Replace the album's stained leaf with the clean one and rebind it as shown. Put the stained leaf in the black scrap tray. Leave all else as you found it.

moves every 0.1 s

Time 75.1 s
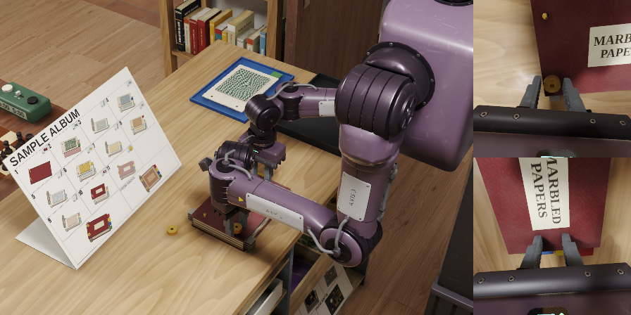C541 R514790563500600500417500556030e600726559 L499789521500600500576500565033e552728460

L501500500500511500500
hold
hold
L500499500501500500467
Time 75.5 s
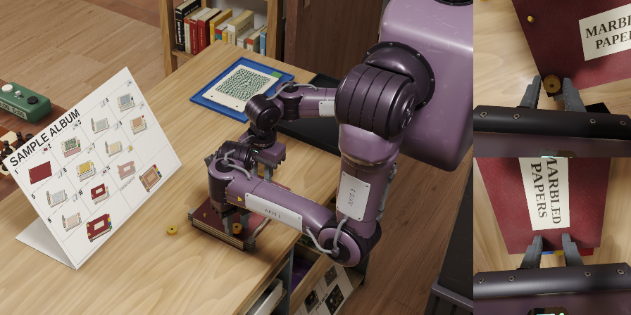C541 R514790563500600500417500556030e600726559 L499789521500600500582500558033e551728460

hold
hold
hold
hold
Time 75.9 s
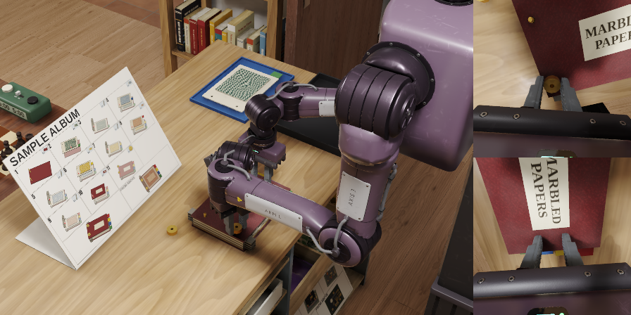C541 R514790563500600500417500556030e600726559 L499789521500600501582499557026e551728460

hold
L501500500499487501500
L501500500499465500500
L501499500500450500500
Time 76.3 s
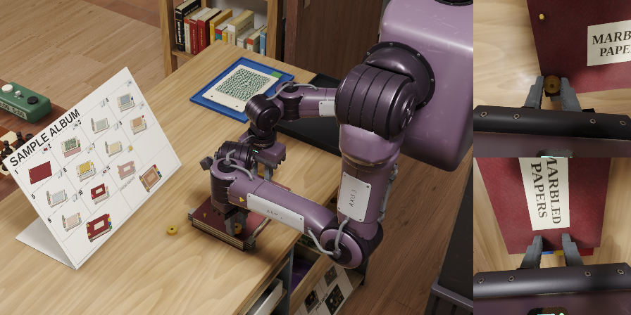C541 R514790563500600500417500556030e600726559 L499789521500600500565500576025e553728459

L501499500500446500500
L501499500500445500500
L502499500500445500500
L502499500500445500500
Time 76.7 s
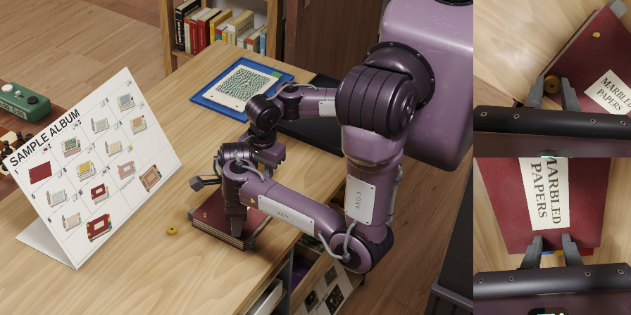C541 R514790563500600500417500556030e600726559 L499789521500600500498500600025e557728456

L502499501500446500500
L501499501500446500500
L501499501500445500500
L501499501500445500500
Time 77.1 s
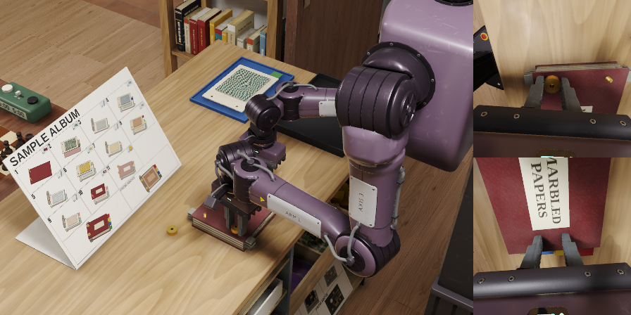C541 R514790563500600500417500556030e600726559 L499789520500600500418500558025e559728454

L501499501500445500500
L501499501500445500500
L501499501500446500500
L501499501500446500500
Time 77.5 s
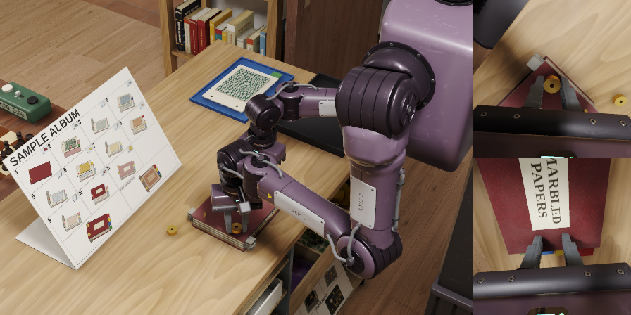C541 R514790563500600500417500556030e600726559 L499789520500600500402500478025e559727453

L501499501500445500500
L500499501500445500500
L500499501500445500500
L500499501500445500500
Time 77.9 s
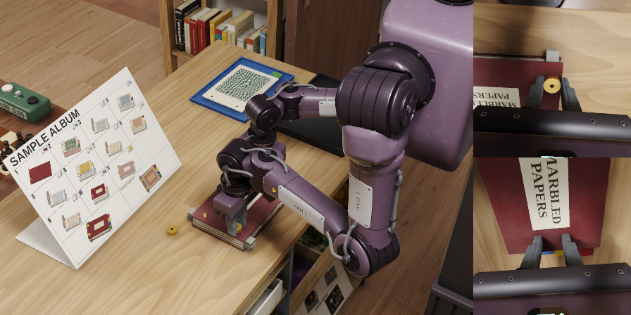C541 R514790563500600500417500556030e600726559 L499789520500600500442500419025e558728454

L500499501500445500500
L500499501500446500500
L500499501500446500500
L500499500500445500500
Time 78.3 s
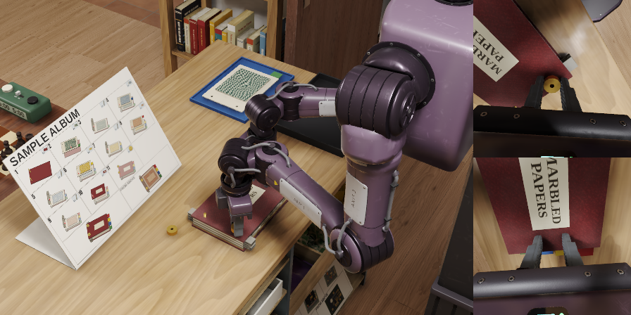C541 R514790563500600500417500556030e600726559 L499789521500600500521500402025e556728456

L500499500500445500500
L500499500500445500500
L500499500500446500500
L500498500500446500500e494501506
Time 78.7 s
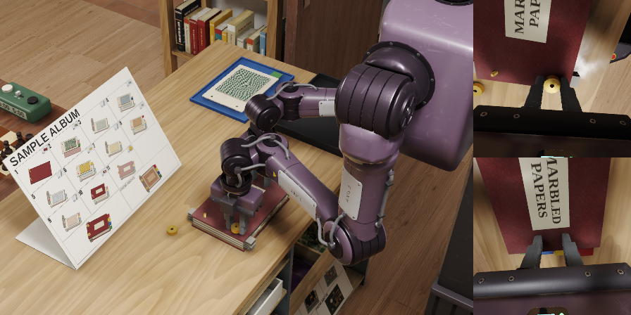C541 R514790563500600500417500556030e600726559 L499788521500600500591500460025e553728461

L501499500500446500500e496501501
L500499499500446500500e498501500
L501499500500445500500e500500501
L501499500500445500500e499499501
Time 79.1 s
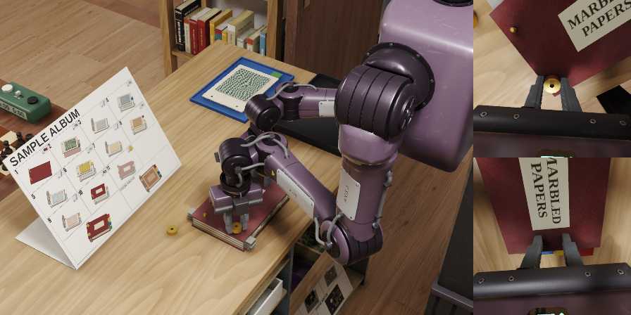C541 R514790563500600500417500556030e600727559 L499788521500600500591500541025e552728461

L501499500500446500500e499500502
L501497500500458500500e496500499
L501492500500480500500
L501491500500495500500
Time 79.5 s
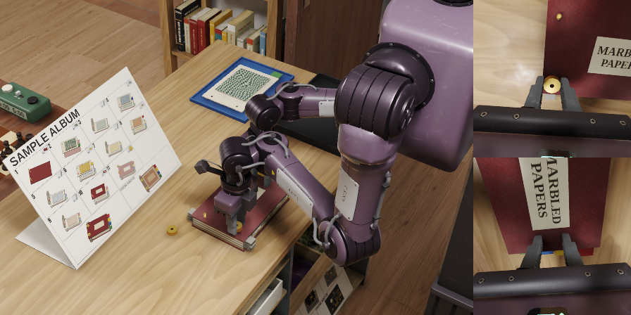C541 R514790563500600500417500556030e600727559 L499787521500600500553500585025e550728459

hold
hold
hold
L494497498500506500500
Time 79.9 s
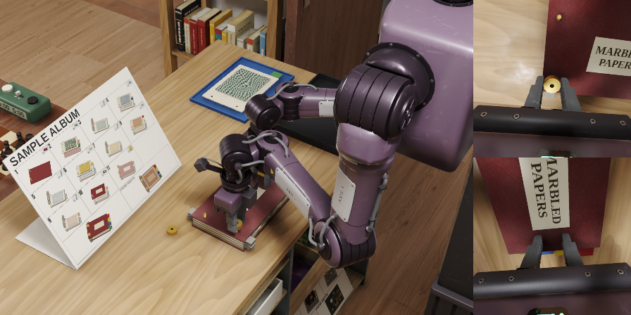C541 R514790563500600500417500556030e600727559 L499786521500600500553500585025e549728459

L486495497500513500500
L474496496500524500500
L464498494500535501500
L455499493500543501500
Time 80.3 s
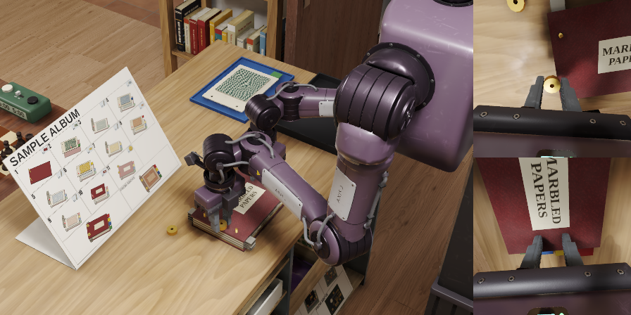C541 R514790563500600500417500556030e600727559 L488784519500600500579500561025e547728461

L451500492500547500500
L455504493500546500500
L465511494501543501500
L480521496501539501500
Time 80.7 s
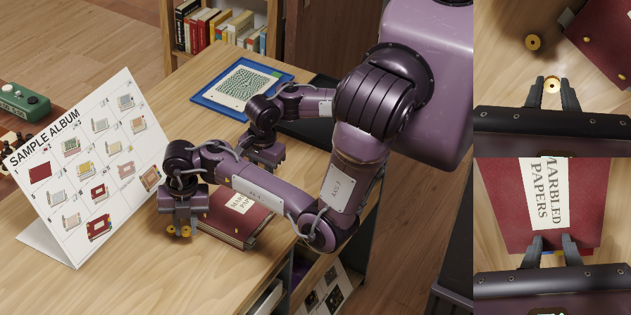C541 R514790563500600500417500556030e601727559 L468787516501600500600499496025e542727468

L494528499501534501500
L500527500500522501500
L502520500500510500500
L501509500
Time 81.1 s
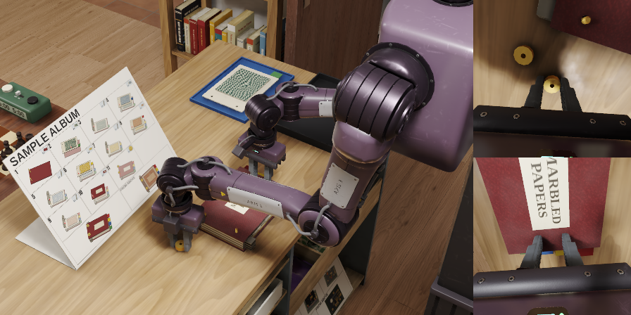C541 R514790563500600500417500556030e601727559 L466797515500600500593500463025e543727472

L501502500
hold
hold
L501500500500500500511
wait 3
